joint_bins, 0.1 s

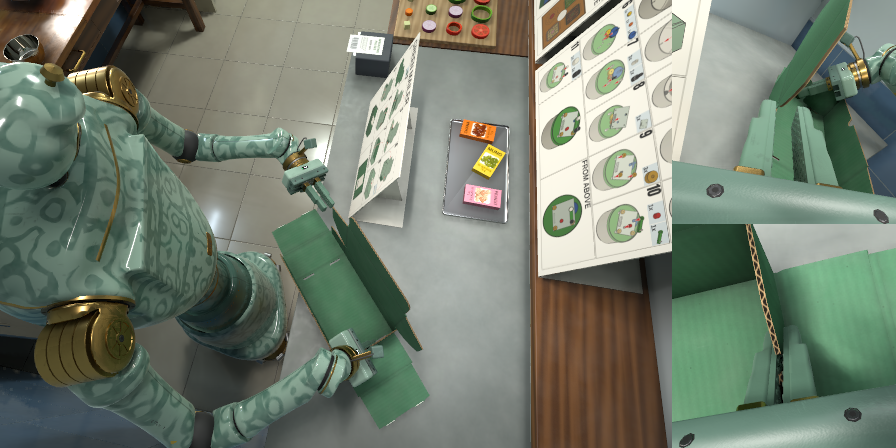R joints 11 34 -9 107 61 -83 23, 496 -304 29, 54 18 -82, 33 -94 0, 2. L joints 7 16 -15 106 104 -58 -32, 451 48 127, 41 -91 -7, -84 -41 35, 14. Torso joints 375. Base. Camera 438 -349 975, 3 37 -93, 98 -19 -4

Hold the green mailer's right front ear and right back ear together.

128 128 128 128 128 128 128 0 128 132 126 130 120 131 149 29 128 128 128 128
